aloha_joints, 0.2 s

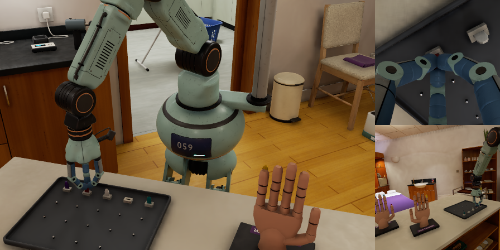R joints 23 31 104 5 39 -57, 443 -196 44, 0 0 -100, 86 50 0, 0, tips 0 -8 147, 6 3 146, -8 5 146. Torso joints 285. Base. Camera 1192 267 684, -85 -21 -48, -25 97 1
[0.404, 0.548, 1.807, 0.081, 0.673, -0.991, 0.00, 0.000, -0.008, 0.147, 0.006, 0.003, 0.146, -0.008, 0.005, 0.146, 0.285, 0.000, 0.000, 0.000]

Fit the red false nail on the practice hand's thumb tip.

[0.397, 0.500, 1.804, 0.075, 0.724, -0.976, 0.00, 0.000, -0.003, 0.145, 0.002, 0.001, 0.145, -0.003, 0.001, 0.144, 0.285, 0.000, 0.000, 0.000]
